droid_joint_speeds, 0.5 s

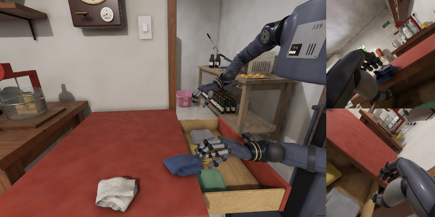R joints -12 69 -32 137 -13 -49 74, 404 -251 883, 34 4 -94, 93 13 34, 39, tips 15 20 124, 21 74 125, 4 74 125, -13 75 122, -27 77 109. L joints -7 25 -44 101 -91 -48 108, 480 130 819, 82 1 -58, -58 -1 -82, 64, tips 15 -7 124, 21 -86 125, 4 -86 125, -13 -87 122, -28 -89 109. Torso joints 733. Base. Camera 625 548 1161, -1 -94 -35, -100 2 -3

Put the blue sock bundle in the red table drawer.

[0.00, 0.00, 0.00, 0.00, 0.00, 0.00, 0.00, 0.58, 0.000, 0.000, 0.000, 0.000, 0.000, 0.000, 0.000, 0.000, 0.000, 0.000, 0.000, 0.000, 0.000, 0.000, 0.000, 0.14, -0.04, 0.03, -0.14, 0.04, 0.08, 0.02, 0.34, 0.000, 0.000, 0.000, 0.000, 0.000, 0.000, 0.000, 0.000, 0.000, 0.000, 0.000, 0.000, 0.000, 0.000, 0.000, 0.000, 0.000, 0.000, 0.000]
